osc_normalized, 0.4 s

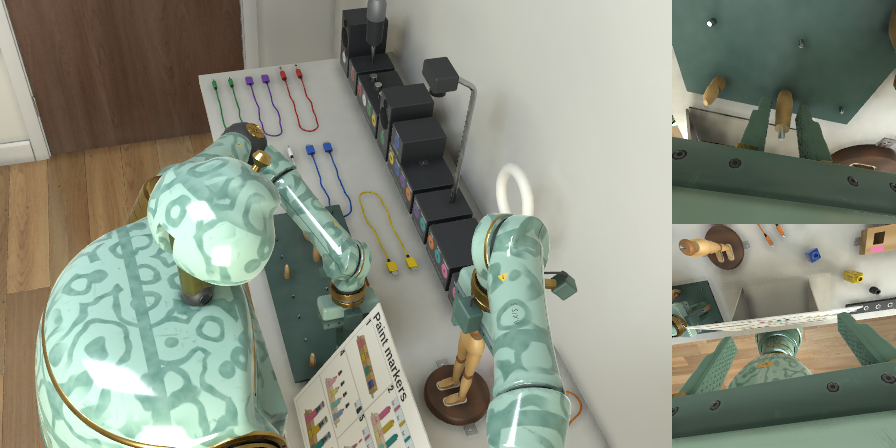R 412 -131 455, 0 0 -100, 0 -100 0, 110. L 366 192 44, -2 -26 -97, 100 -8 0, 28. Base. Camera 1 -618 1322, 26 64 -72, 94 -33 4

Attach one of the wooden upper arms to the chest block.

[0.000, 0.000, 0.000, 0.000, 0.000, 0.000, -1.00, 0.000, -0.022, -0.090, 0.000, 0.000, 0.000, 0.49, 0.000, 0.000, 0.000]
